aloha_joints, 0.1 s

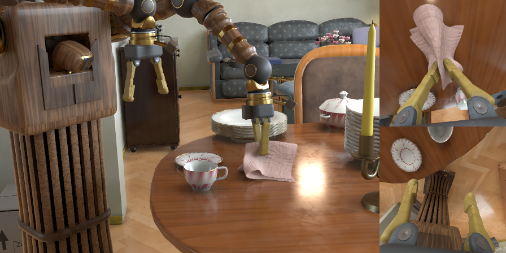R joints 114 7 73 91 113 76 -102, 430 27 234, 0 0 -100, 0 -100 0, 100. L joints 108 5 3 59 2 -40 50, 625 245 66, 14 -9 -99, 82 -55 17, 3. Torso joints 399. Camera 1317 -727 450, -68 69 -26, 72 69 -4
[1.882, 0.081, 0.055, 1.035, 0.040, -0.697, 0.881, 0.03, 1.984, 0.130, 1.268, 1.596, 1.971, 1.333, -1.784, 1.00, 0.399]

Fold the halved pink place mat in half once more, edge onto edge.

[2.005, 0.205, 0.153, 1.245, 0.037, -0.477, 0.791, 0.02, 1.984, 0.129, 1.268, 1.596, 1.970, 1.333, -1.784, 1.00, 0.399]
